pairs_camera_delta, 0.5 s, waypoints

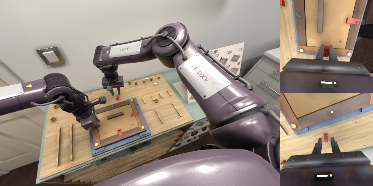R -146 1 712, 0 62 78, -99 10 -9, 28. L -209 149 578, 13 58 80, 35 73 -59, 15. Base. Camera 632, 0 -62 -78

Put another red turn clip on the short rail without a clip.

R: position x=+1 y=+0 z=-1 | L: position x=+1 y=+4 z=+6 rotation rx=+0.2 ry=-0.3 rz=-0.2 grip=-15 | base forward=+0 left=+0 turn_left=+0.0
